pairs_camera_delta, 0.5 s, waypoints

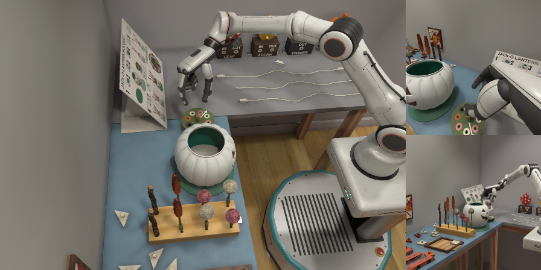R -28 -135 1191, 2 92 40, -92 18 -35, 34, tips 21 29 177, 21 105 178, 9 62 105, -14 57 94, -31 56 85. Base. Camera 1057, 3 -59 -81

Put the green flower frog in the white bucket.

position x=+0 y=+8 z=+80 rotation rx=-4.0 ry=+10.4 rz=-3.6 grip=-13 thumb thumb_x=+0 thumb_y=+6 thumb_z=+0 index index_x=+0 index_y=-8 index_z=-1 middle middle_x=+0 middle_y=+1 middle_z=+0 ring ring_x=+0 ring_y=+1 ring_z=+0 little little_x=+1 little_y=+0 little_z=+0
